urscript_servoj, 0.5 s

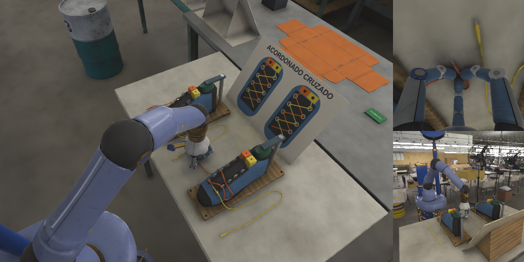R joints -6 42 20 91 -18 49 -13, 542 170 2, 0 0 -100, 71 71 0, 11, tips 0 -14 132, 12 7 132, -12 7 132. Torso joints 454. Base. Camera 279 -277 856, 31 53 -79, 86 -50 0
servoj([-0.1027, 0.7415, 0.3421, 1.5944, -0.3084, 0.8618, -0.2223])
rq_move(235)
set_thumb([0.000, -0.014, 0.132])
set_index([0.012, 0.007, 0.132])
set_middle([-0.012, 0.007, 0.132])
set_torso([0.454])
set_base([0.000, 0.000, 0.0000])

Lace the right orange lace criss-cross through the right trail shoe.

servoj([-0.0968, 0.7306, 0.3474, 1.5725, -0.3008, 0.8937, -0.2340])
rq_move(228)
set_thumb([0.000, -0.016, 0.132])
set_index([0.014, 0.007, 0.132])
set_middle([-0.014, 0.008, 0.132])
set_base([0.000, 0.000, -0.0006])
